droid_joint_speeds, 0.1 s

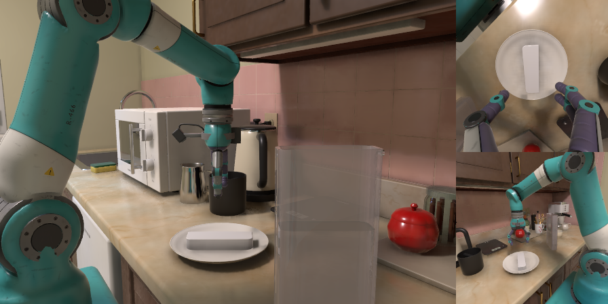R joints -12 10 102 -23 80 -67, 391 70 133, 0 0 -100, 56 83 0, 67, tips 0 -41 122, 10 40 123, -10 40 123. Torso joints 537. Camera 35 -513 302, 54 83 -15, 84 -55 -1

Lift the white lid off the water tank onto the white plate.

done
